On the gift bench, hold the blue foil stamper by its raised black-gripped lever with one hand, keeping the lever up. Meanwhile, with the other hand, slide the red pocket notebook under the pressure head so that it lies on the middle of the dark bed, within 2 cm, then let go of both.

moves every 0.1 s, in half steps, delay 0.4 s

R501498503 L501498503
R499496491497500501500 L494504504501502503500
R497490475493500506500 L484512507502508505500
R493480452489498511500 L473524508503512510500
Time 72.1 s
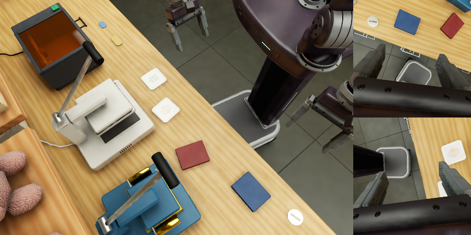C565 R509654392527590466418504443094e530549436 L580647305467590473424492565094e602541365

R489472431485498516496 L461534510505516515500
R485466414482498519500 L454542514503520519500
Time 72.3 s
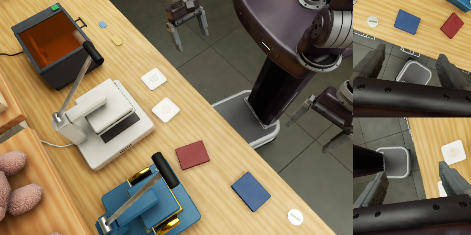C565 R509654392527590466418504444094e530549436 L580647305467590473424491565094e602541365

R484462405479498520500 L448548516503522520500
R483460403479500520500 L443550518500520522500e488538428
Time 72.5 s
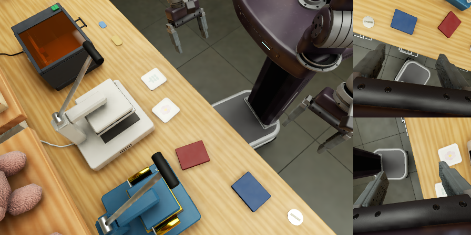C565 R509653389525590463418500443094e531548435 L577649306463590475427489568094e601541363

R484460401478500521495e507500488 L439552518498520521500e485546431
R484460401478498521500e507500488 L439554517496518520500e480558442
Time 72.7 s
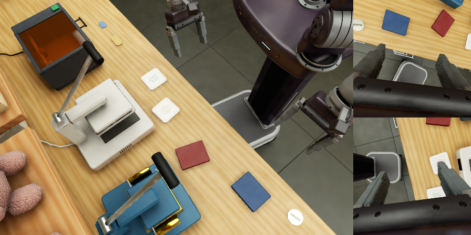C565 R508650382521589460418494443090e533548434 L574652307459588479431485571094e601543358

R483458403478498521500 L439554517494516521500
R483458403477498521500 L439554518493514519500
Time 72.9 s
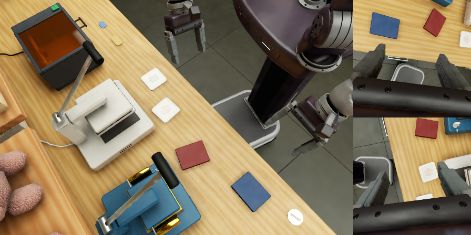C565 R506646369514587452420481443090e534548432 L567659309449584485440478577094e600547351

R483458403477498521496 L439554518489512517500
R483456403477498521500 L439552517486510514500
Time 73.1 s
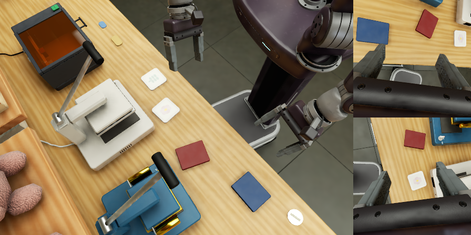C565 R504642358507584446422471445085e536548429 L560665310442580488448474581094e598552343

R485456403478498523500 L440554515485508511500
R485456403478500523500 L440554515483506510500
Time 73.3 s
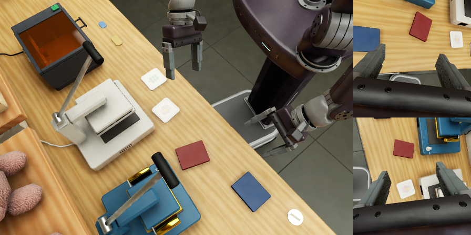C565 R502637347501580440425461447085e536549426 L553671312435576490455472585094e596559338

R485454403477500521495 L442554515480504507500
R486454406477498521500e498518478 L446550515478504502500e454560523
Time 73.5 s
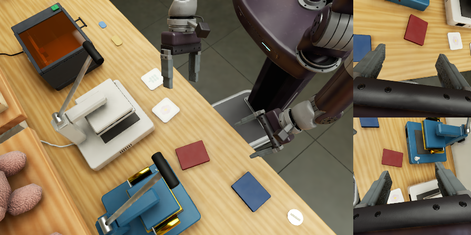C565 R500633336496575434429451449081e536551422 L546677313431571490460474588094e592566334

R486456410478498521500 L451546515479502498500
R486460421482498519500 L461538512482502497500
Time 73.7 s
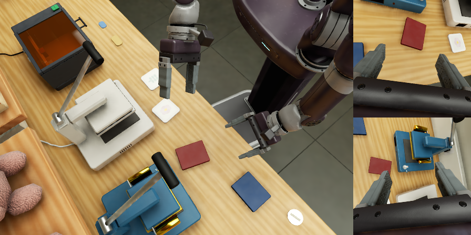C565 R498629325490569428434441453081e536553418 L540683315428568488463477590094e587574332

R490468433483498515496 L468532509484502496500
R492472451487500512500 L475524507488500497500
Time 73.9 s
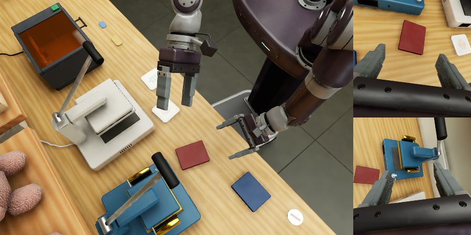C565 R496625315485562423439433458076e536556414 L533690316427566484465483592094e581581332

R496480468491500507500 L484516507490500498500
R498486484494500504500 L491506505
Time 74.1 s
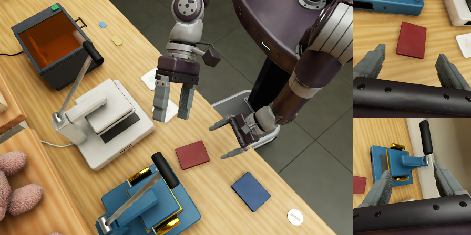C565 R495621305482555419445426462076e536559409 L528695317427566480466491594094e576587335

R500492496
hold
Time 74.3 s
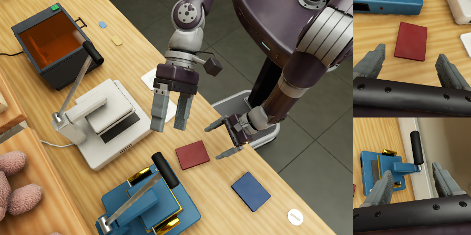C565 R494618298480550416448421466072e535563405 L525698317428566477467496594094e573591337

hold
hold
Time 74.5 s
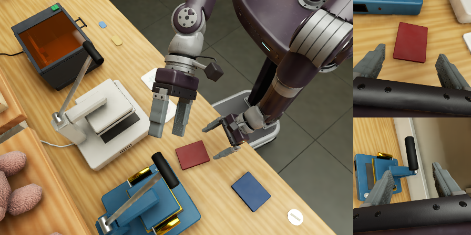C565 R493617295479548415450420468072e535565403 L523700317429565475467500594094e571593338

hold
hold
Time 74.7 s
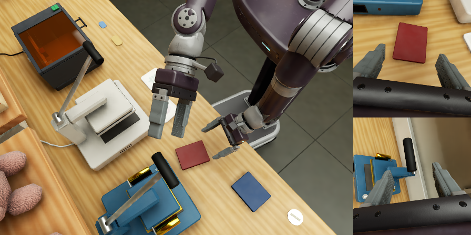C565 R493616295478547414451419468072e535565403 L523700317429565475467500594094e570594338

R501496507 L502496505
hold
L500498504
hold
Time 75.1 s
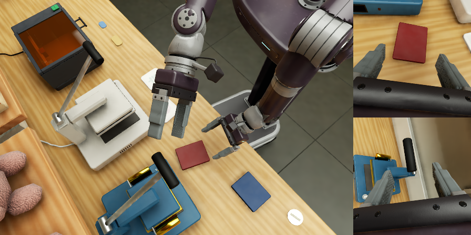C565 R493616295478547414451419468072e535565403 L523700317429565475467500594094e570594338

hold
R497508490500500500490 L492510499
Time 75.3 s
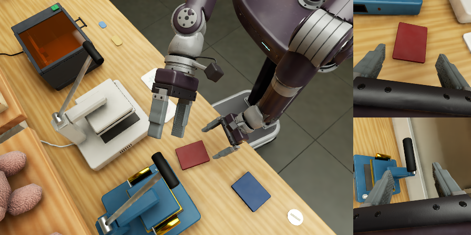C565 R493616295478547414451419468072e535565403 L523700318429565475467500594094e570593338

R493520475 L483522495
R485530457 L476532490498498499500
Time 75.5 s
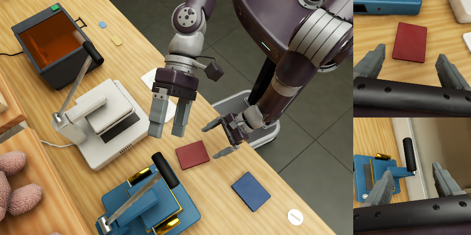C565 R493616295478547414451419468072e535565403 L523700318429565475467500594094e570593338

R481534445499500502500 L472540489
R485532446 L479540494
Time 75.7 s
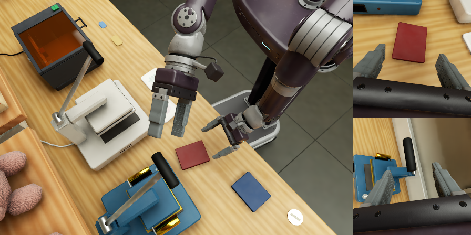C565 R493616295478547414451419468070e535565403 L523700318429565475467500594094e570593338

R488522454 L489532496
R494514467 L496524500
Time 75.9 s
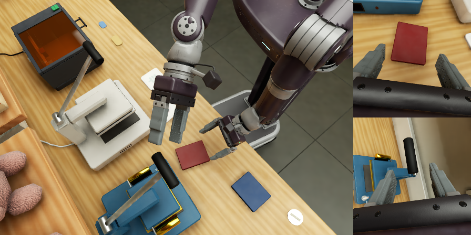C565 R492619291478547414450419468062e534568400 L520703317429565475467500594094e568596338

R499508482 L499520502
R499502491 L501510503
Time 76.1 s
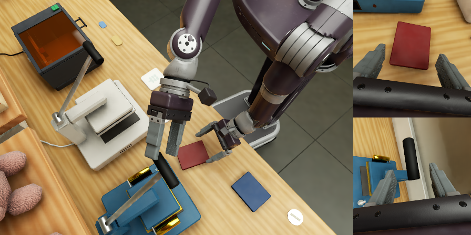C565 R490624285478547415451419468062e532575395 L517708315429566474466500594094e566601337

hold
R502498501
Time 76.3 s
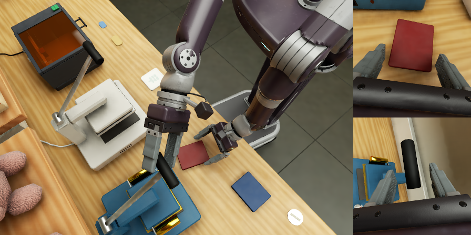C565 R488627280478547415451419468062e531582391 L516712314429566474466500594094e564605337

R501498503
L501498503
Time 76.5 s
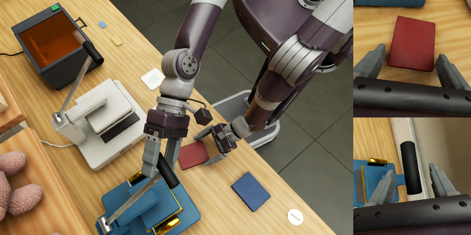C565 R488628278478547415451419468062e530587389 L516714315429566474466500594094e564607336

R500496504500500500460
R502496505500500500460
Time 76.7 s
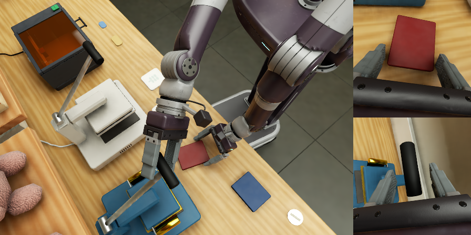C565 R488628277478547415451419468062e530588389 L516714315429566474466500594094e564608336

R502498505500500500460
R502498505500500500490
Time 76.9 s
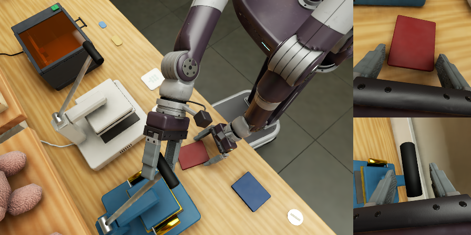C565 R488628277478547414451419468062e530589389 L516714315429566474466500594094e564608336

R502498505500500500490
R502498505500500500490
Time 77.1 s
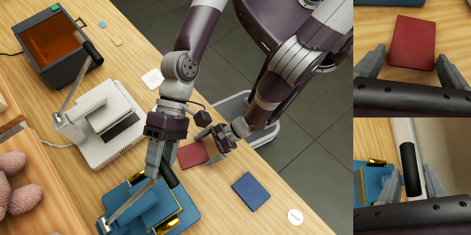C565 R488628277478547415451419468029e530589389 L516714315429566474466500594094e564608336

hold
hold
hold
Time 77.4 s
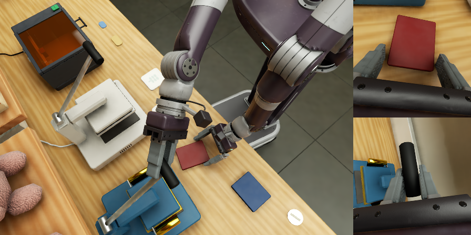C565 R488628277478547415451419468027e530589389 L516714315429566474466500594094e564608336

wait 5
L501498503500500500481
hold
hold
hold
L500488500
